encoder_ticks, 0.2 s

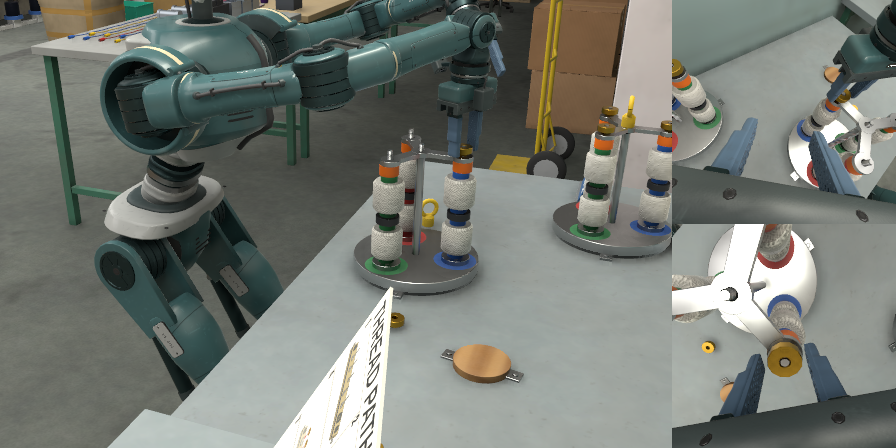R joints 102 -1 -88 56 -81 98 -96, 527 35 258, 0 0 -100, 44 90 0, 43. L joints 101 66 -78 102 -71 63 -12, 523 226 356, 47 -57 -67, -77 -64 0, 55. Torso joints 342. Base. Camera 773 -1268 698, -32 85 -41, 94 35 0
3205,2039,1050,2688,1123,3166,954,43,3195,2795,1160,3208,1241,2770,1907,55,342,0,0,2048

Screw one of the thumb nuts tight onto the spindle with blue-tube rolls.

3203,2038,1054,2686,1120,3169,852,3,3195,2795,1160,3207,1241,2770,1907,55,342,0,0,2048
